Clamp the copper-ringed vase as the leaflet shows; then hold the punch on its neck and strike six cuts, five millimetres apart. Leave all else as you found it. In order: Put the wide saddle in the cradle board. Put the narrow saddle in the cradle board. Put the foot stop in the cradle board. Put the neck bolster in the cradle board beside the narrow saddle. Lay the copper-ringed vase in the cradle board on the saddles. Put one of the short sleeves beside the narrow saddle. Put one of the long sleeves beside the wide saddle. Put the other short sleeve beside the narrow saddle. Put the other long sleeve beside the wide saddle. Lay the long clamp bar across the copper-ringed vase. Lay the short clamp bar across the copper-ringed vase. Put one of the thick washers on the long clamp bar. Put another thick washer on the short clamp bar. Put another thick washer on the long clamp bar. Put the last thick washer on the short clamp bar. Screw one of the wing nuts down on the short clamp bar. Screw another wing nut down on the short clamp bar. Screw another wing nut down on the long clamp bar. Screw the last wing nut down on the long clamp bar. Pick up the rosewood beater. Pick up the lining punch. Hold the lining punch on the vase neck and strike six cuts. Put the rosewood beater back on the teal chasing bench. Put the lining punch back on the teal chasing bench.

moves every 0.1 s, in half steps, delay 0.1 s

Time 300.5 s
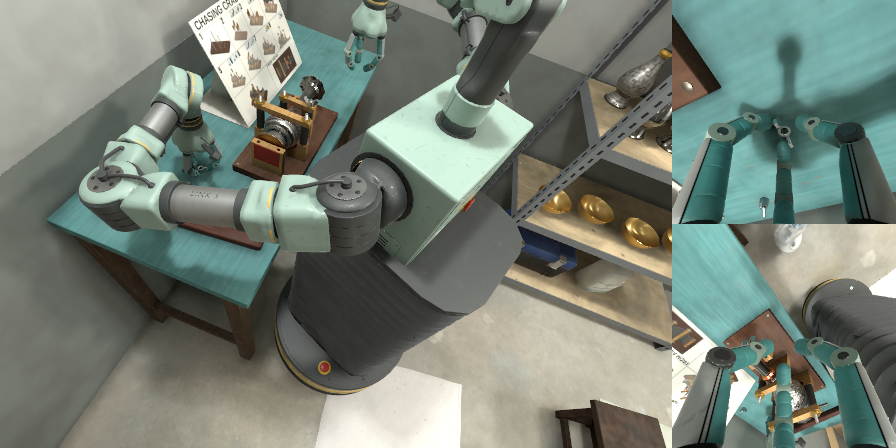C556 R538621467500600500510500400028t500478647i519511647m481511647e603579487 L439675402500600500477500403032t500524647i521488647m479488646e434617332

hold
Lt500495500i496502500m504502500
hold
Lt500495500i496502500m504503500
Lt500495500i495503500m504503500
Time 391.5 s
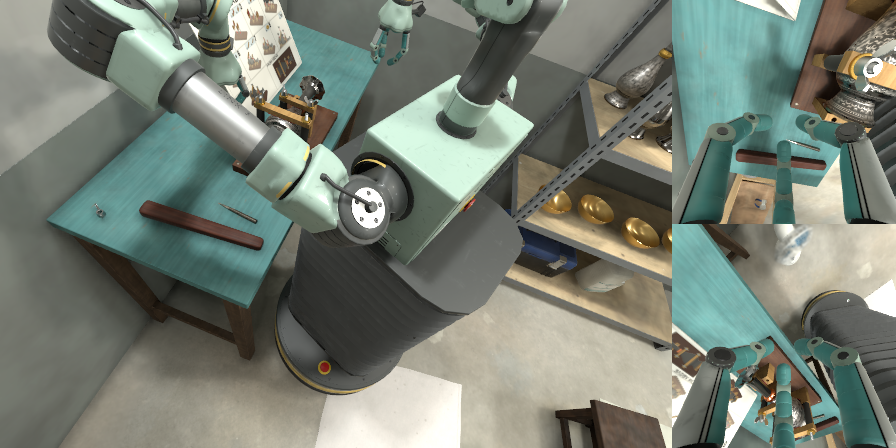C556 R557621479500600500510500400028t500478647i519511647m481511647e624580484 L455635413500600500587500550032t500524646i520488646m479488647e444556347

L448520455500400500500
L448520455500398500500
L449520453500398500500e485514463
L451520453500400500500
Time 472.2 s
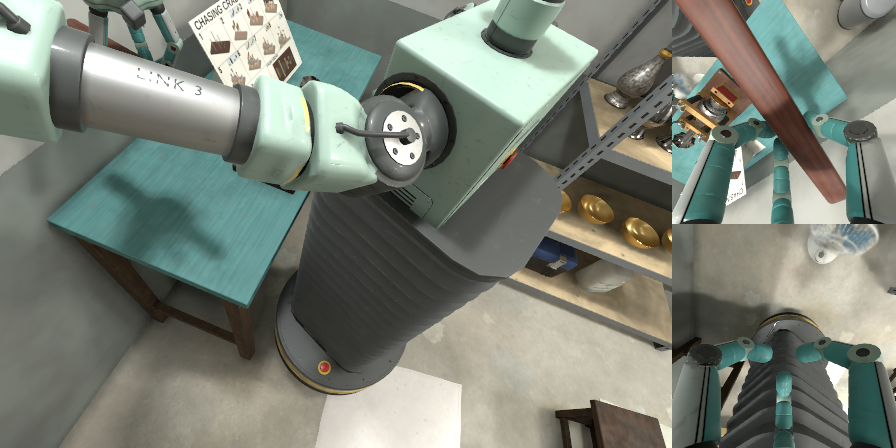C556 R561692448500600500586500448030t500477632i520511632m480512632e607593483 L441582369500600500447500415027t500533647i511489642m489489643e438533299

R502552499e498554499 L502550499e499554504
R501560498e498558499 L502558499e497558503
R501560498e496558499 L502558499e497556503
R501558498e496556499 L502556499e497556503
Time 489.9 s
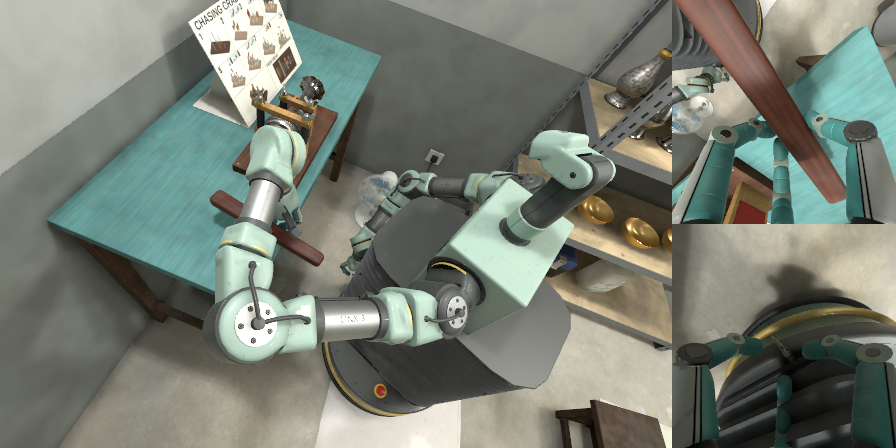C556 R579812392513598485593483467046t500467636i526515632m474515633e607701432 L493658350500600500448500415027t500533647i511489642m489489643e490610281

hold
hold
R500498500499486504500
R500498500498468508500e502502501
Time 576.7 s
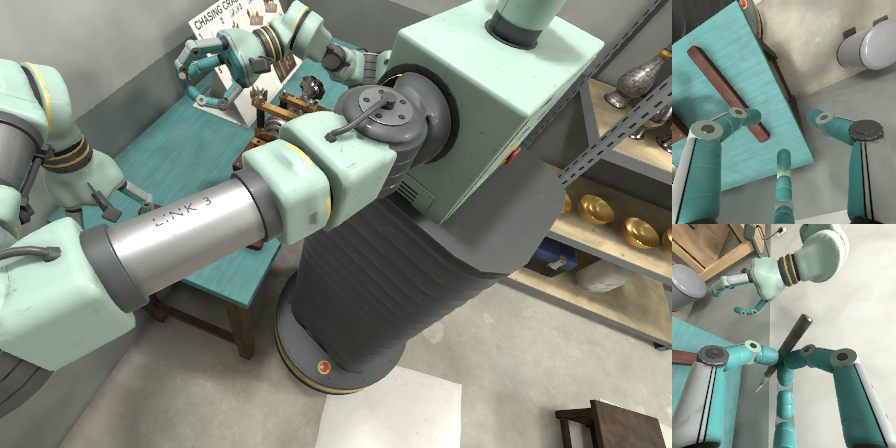C556 R450590371423523441441439554005t500484632i506505632m495505633e541614445 L428629328506600498474500404060t500538646i533481647m467481647e450561263

R518518432534466499500
R519522437534468497500
R522524442536468497500
R525528447536468497500
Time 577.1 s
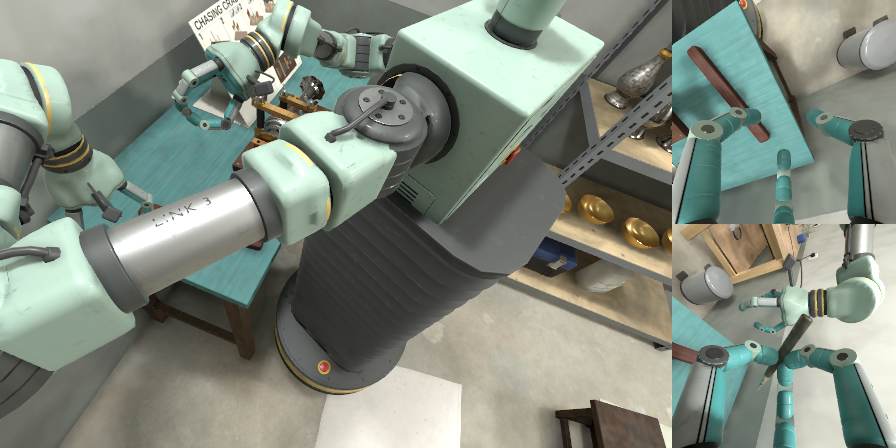C556 R453594359435536433433432529005t500484632i506505632m495505633e534604446 L428629327506600498474500404060t500538646i533481647m467481647e450561263

R525530455536468497500
R526532459536468497500
R526534466536470497500
R529536471536470497500
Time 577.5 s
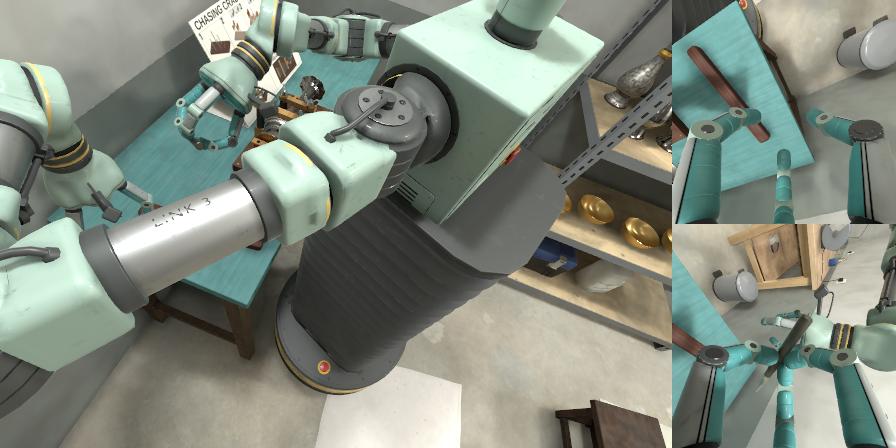C556 R457600351449551431429430501005t500484632i506505632m495505633e527594445 L428629327506600498474500404060t500538646i533481647m467481647e450561263

R527538478536470497500
R527538485536470495500
R527540491536470495500
R528538497537470494500
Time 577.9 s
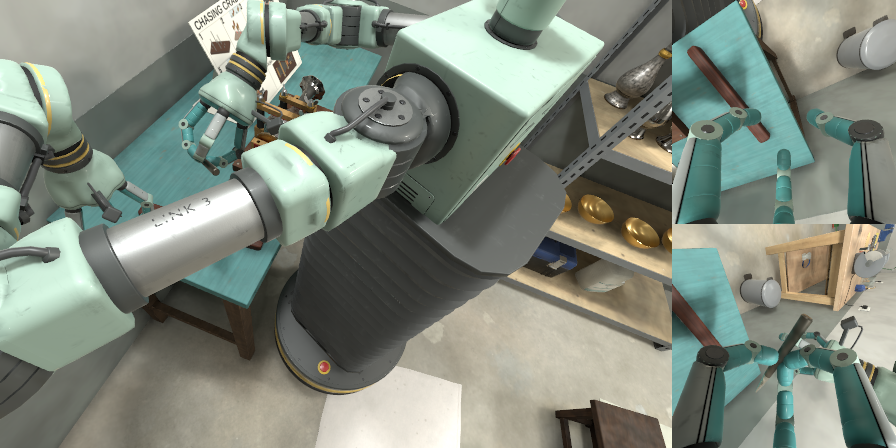C556 R461608347461566436430434474005t500484632i506505632m495505633e522585442 L428629327506600498474500404060t500538646i533481647m467481647e450561263

R526538503537472494500
R526538509537472494500
R525538515539472494500
R525536523539472492500
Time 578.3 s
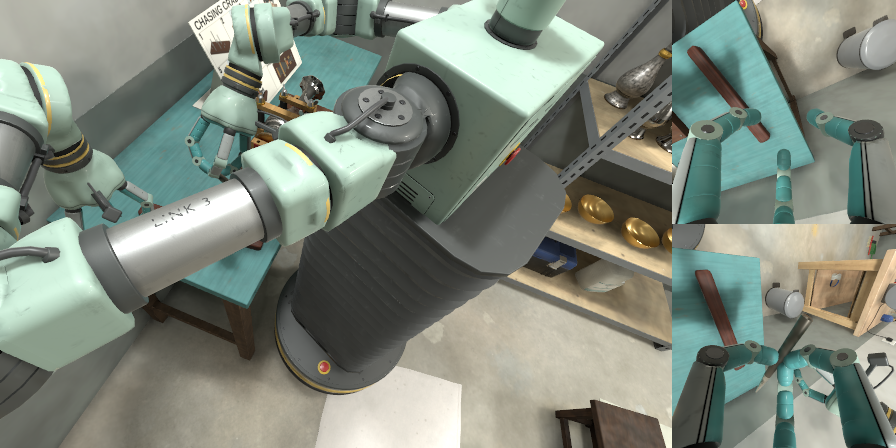C556 R465615347474580446434444449005t500484632i506505632m495505633e517578438 L428629327506600498474500404060t500538646i533481647m467481647e450561263

R523534529539472492500
R521532537538474492500
R520530541538474490500
R518528548538476490500
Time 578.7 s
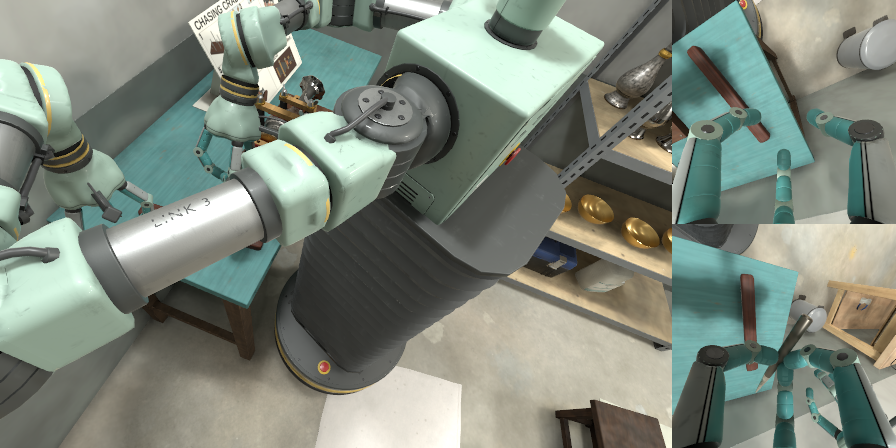C556 R469622352486591462442461428005t500484632i506505632m495505633e514571435 L428629327506600498474500404060t500538646i533481647m467481647e450561263

R516522554541476488500
R514518562541478488500
R512512561539480488500
R511506559534482489500
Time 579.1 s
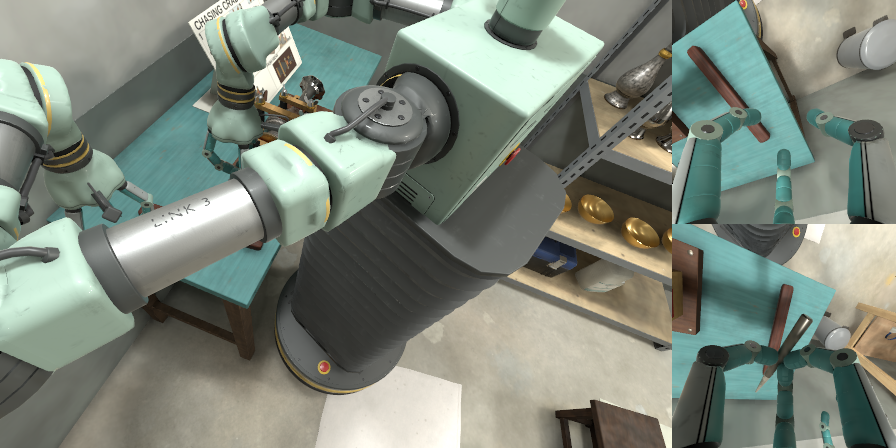C556 R472627361496598482452483414005t500484632i506505632m495505633e512564431 L428629328506600498474500404060t500538646i533481647m467481647e450561264

R508502546525488490500
hold
hold
hold
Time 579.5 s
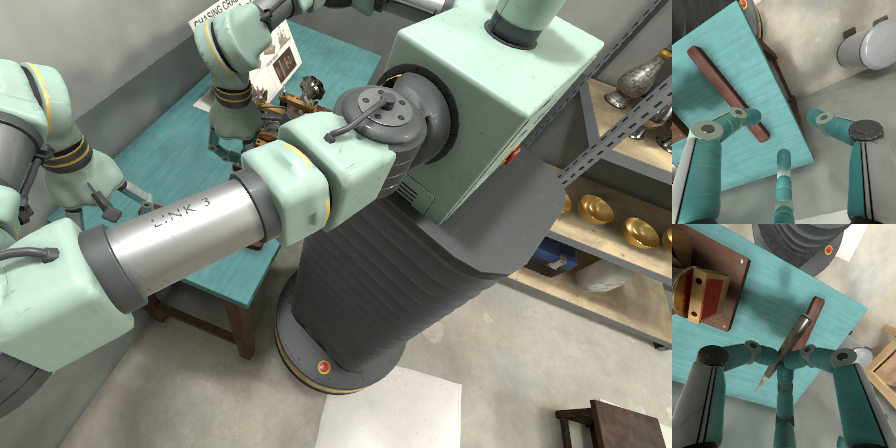C556 R473628370502600498459500409005t500484632i506505632m495505633e511559429 L428629327506600498474500404060t500538646i533481647m467481647e450561264

hold
R504516501
R502540501
R504572501500498500500
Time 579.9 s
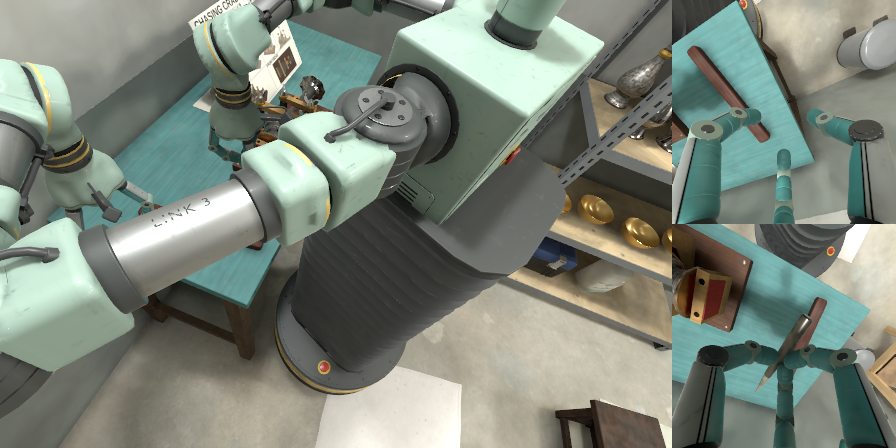C556 R473630370503600499459500409005t500484632i506505632m495505633e511559428 L428629328506600498474500404060t500538646i533481647m467481647e450561264

R502592499
R504608499e506594487
R504616499
R504618499
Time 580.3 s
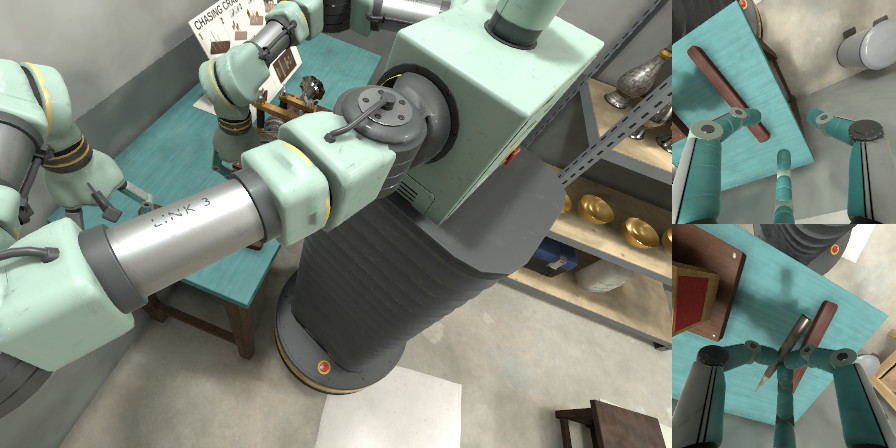C556 R473646370503600499459500409005t500484632i506505632m495505633e512570427 L428629328506600498474500404060t500538646i533481647m467481647e450561264

R504618501500500500500
R504608501
R504596501
R504576499
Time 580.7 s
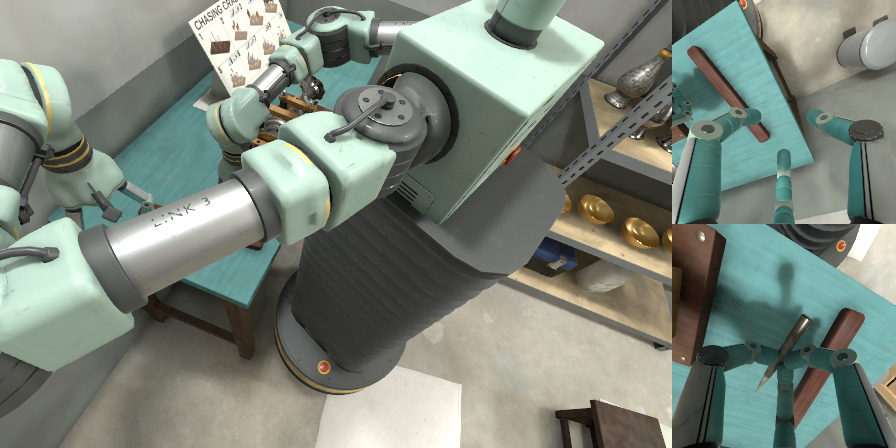C556 R473666370504600499459501409005t500484632i506505632m495505633e514586424 L428629328506600498474500404060t500538646i533481647m467481647e450561264

R504560499
R504544499
R502532501
R502518501
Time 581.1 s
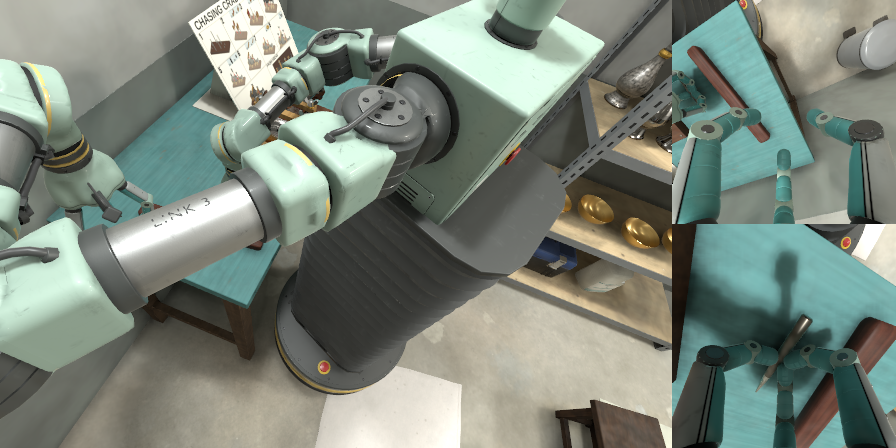C556 R473676370504600499459501409005t500484632i506505632m495505633e516594421 L428629327506600498474500404060t500538646i533481647m467481647e450561264

hold
hold
hold
Rt500504498i496497496m505496496
Rt500500499i499500500m501500500
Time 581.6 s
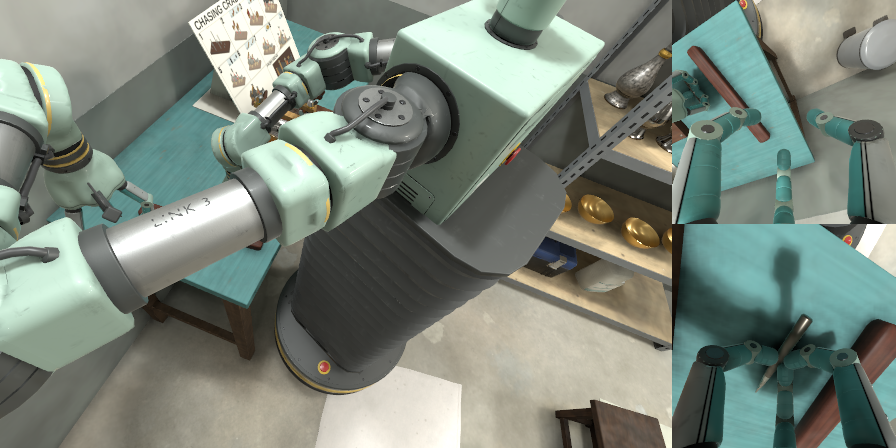C556 R473678370503600499459500409005t500484632i506505632m495505633e517596420 L428629327506600498474500404060t500538646i533481647m467481647e450561264

Rt500498500i501501500m499501500
Rt500497500i502501500m497501500
Rt500496500i503502499m497502499
Rt500492500i510505499m490505499
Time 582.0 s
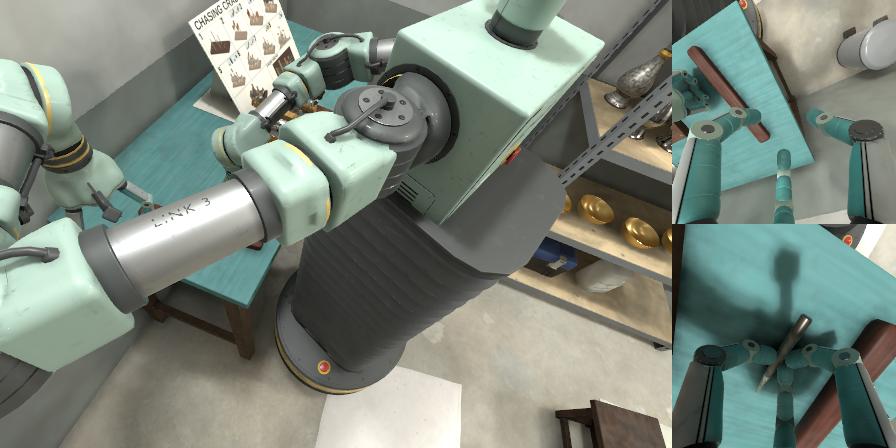C556 R473678370503600499459500409009t500482632i508506633m493506633e517596420 L428629327506600498474500404060t500538646i533481647m467481647e450561264

Rt500494500i510505500m489505500
Rt500497500
Rt500502501i504501501
hold
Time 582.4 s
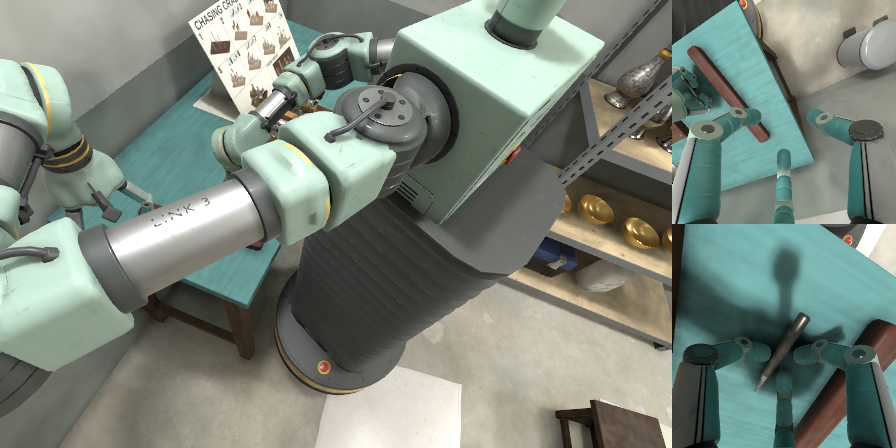C556 R473678370503600499459500409028t500476632i517511632m482511633e517596420 L428629328506600498474500404060t500538646i533481647m467481647e450561264

hold
Rt500501500
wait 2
R502480499
R502462499
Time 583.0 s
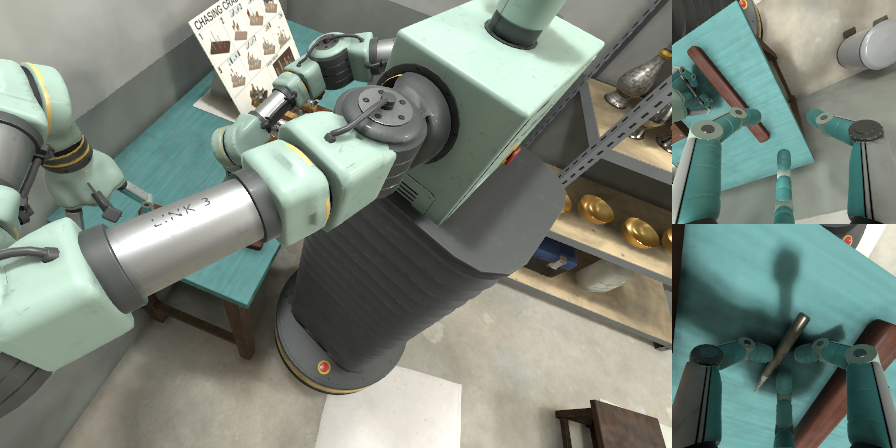C556 R473678370503600499459500409027t500478633i518511633m481511633e517596420 L428629328506600498474500404060t500538646i533481647m467481647e450561264

R504444499
R506436500
R511420497
R516406496
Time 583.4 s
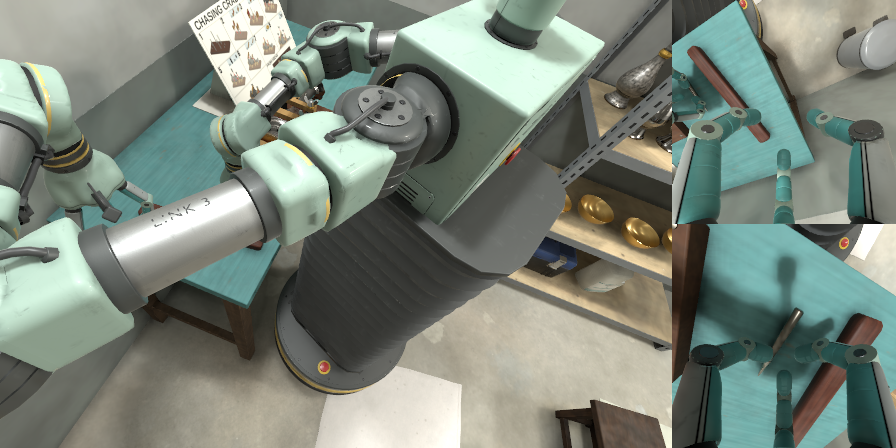C556 R474670370503600499459500409027t500478633i518511633m481511633e515591423 L428629328506600498474500404060t500538646i533481647m467481647e450561264

R521390493
R522382494
R524382494
R522388494
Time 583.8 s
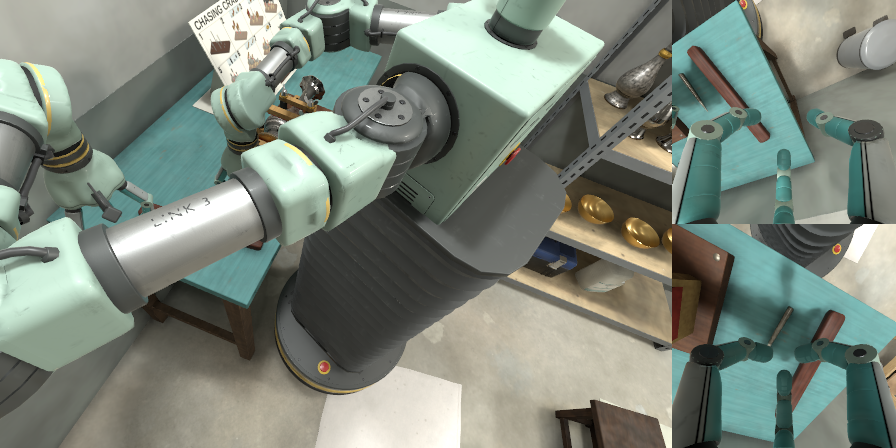C556 R476652369503600499459500409027t500478633i518511633m481511633e513579427 L428629328506600498474500404060t500538646i533481647m467481647e450561264

R518408495
R514430495
R509458496
hold
